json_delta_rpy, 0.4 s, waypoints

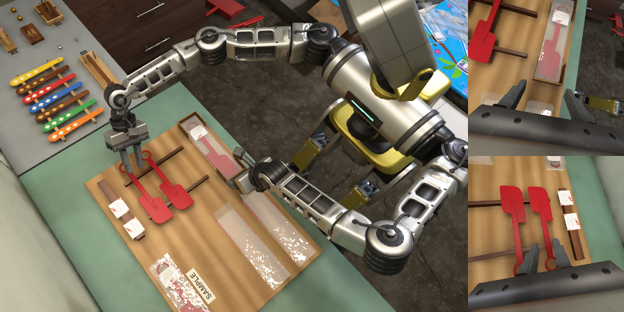R 622 -319 77, 24 52 -82, 95 5 31, 28. L 388 -111 75, 2 -50 -86, -100 -4 0, 76. Base. Camera 713 214 1065, -31 -35 -88, -80 60 4

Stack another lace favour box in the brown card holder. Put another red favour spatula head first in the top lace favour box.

{"right": {"position": {"x": 0.0, "y": 0.1, "z": 0.1}}, "left": {"position": {"x": -5.3, "y": 163.5, "z": 3.1}, "rotation": {"roll": 0.2, "pitch": 0.2, "yaw": -0.1}}}
